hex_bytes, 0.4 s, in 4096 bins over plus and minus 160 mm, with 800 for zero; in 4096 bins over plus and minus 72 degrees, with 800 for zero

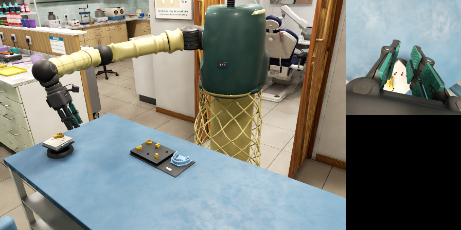R -427 481 1007, 30 95 0, -1 0 -100, 24. Camera 611, -2 42 91, 100 4 0

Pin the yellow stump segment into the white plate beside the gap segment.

D478E89BA7E9738848C9A
